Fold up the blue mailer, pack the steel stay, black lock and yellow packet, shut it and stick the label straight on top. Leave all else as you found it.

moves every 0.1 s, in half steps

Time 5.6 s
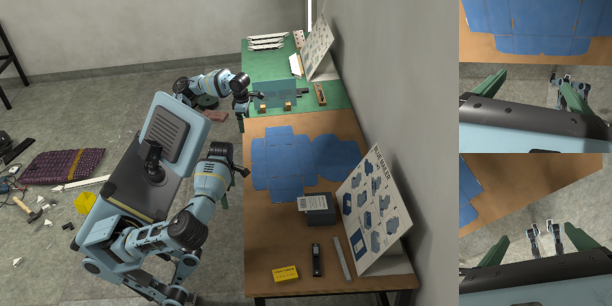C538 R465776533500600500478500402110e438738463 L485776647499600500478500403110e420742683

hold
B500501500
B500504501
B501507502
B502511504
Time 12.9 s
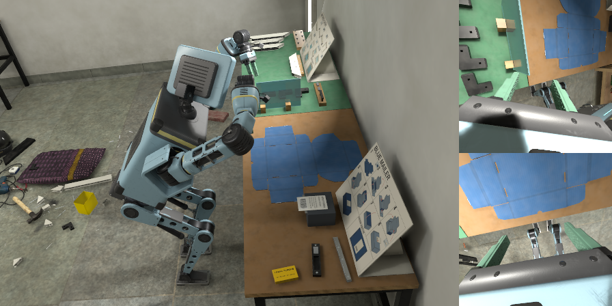C538 R490776644500600500499500400110e479738570 L502774751520587455464464414064e436778784

L553498435528498496500e561468474
L552522431530494506491e564466469
L552530431532490510500e566466463
L553532429532490510490e567458456
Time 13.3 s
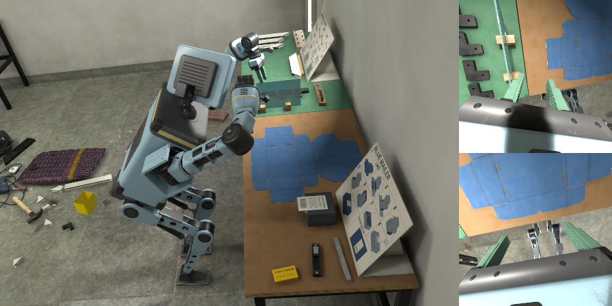C538 R490776644500600500499500400110e479737570 L515775735522595479467487407045e451771777

Re499496501 L552532431532490510500e565452449
L550534432530492508492e561450442
L551538435529490510500e558446436
L541532448522490509500e544456445
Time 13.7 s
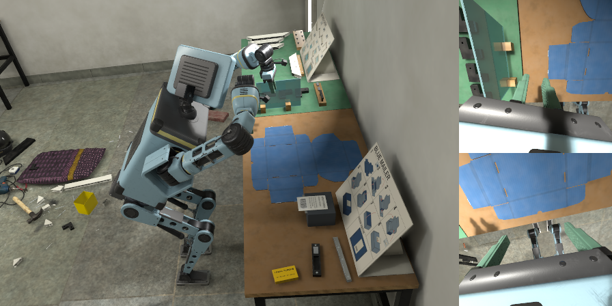C538 R490776644500600500499500400110e479738570 L526783721515599503474506404026e464760765

L521516476e524482470
R499498501 L505504494e505498494
Le499500501
hold
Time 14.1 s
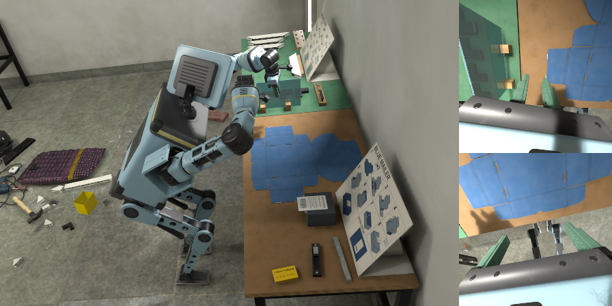C538 R490776644500600500499500400110e479737570 L529785717513599507476510403026e467757761

L500500500
hold
Le494484500
Le489470501
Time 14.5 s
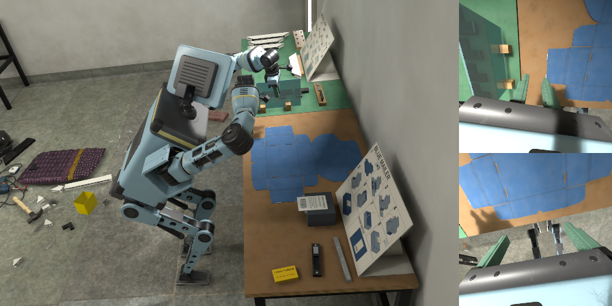C538 R490776644500600500499500400110e479737570 L529785717513599507476510403026e467756761

Le487464499
L500500500e487468499
Le486466498
hold
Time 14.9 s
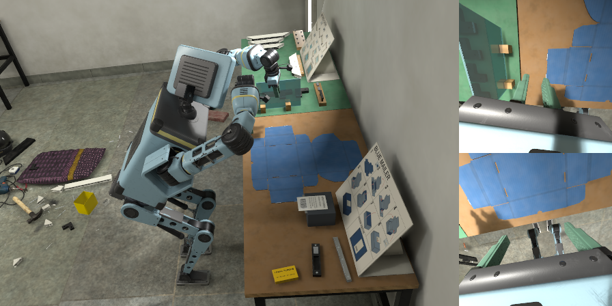C538 R490776644500600500499500400110e479737570 L529785717513599507476510403026e464748761

Le494484497
hold
hold
hold
